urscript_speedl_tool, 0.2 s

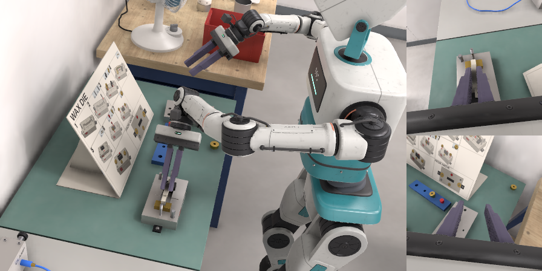R 81 974 1554, -73 64 -24, -31 0 95, 48. L 33 1072 1071, -12 68 -72, -99 0 17, 11. Base. Camera 1150, 8 63 77, 99 -13 0

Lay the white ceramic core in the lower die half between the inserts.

speedl(in_tool([0.000, 0.000, 0.000, 0.00, 0.00, 0.00]), a=5) # right
rq_move(160) # right
speedl(in_tool([-0.011, 0.001, 0.010, 0.00, 0.00, 0.00]), a=5) # left
rq_move(255) # left
set_base([0.000, 0.000, 0.00])
